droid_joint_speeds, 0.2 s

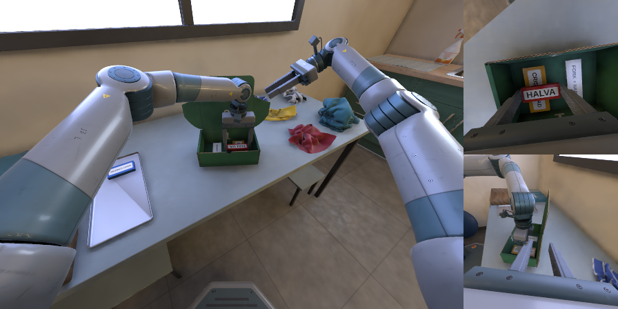R joints 92 26 -68 38 -49 94 -74, 785 -157 256, -7 84 -53, 100 8 -1, 43. L joints 101 4 -110 68 -72 78 -117, 694 -26 39, -1 0 -100, -7 100 0, 99. Torso joints 577. Base. Head 0 43. Camera 141 -1 507, 73 0 -69, 0 -100 0

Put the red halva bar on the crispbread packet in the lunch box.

[0.00, -0.01, 0.00, -0.02, 0.00, 0.00, 0.00, 0.66, 0.00, 0.00, 0.00, 0.01, -0.01, 0.00, 0.01, 0.25, -0.001, 0.000, 0.000, 0.00, 0.00, 0.00]
